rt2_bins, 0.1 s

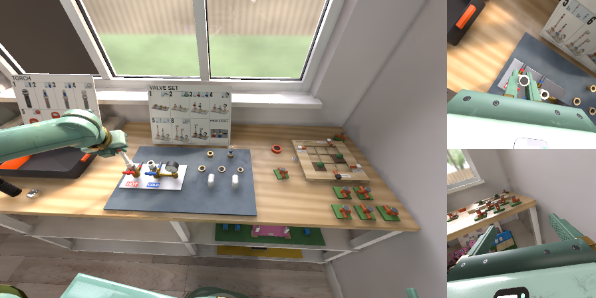R 237 -531 30, 98 -20 -7, -20 -98 -3, 110. L 476 462 178, 46 24 -86, 47 -88 0, 15. Camera 146 15 595, 69 12 -72, 18 -98 0

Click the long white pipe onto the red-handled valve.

0 128 128 128 128 128 128 0 128 128 128 128 128 128 237
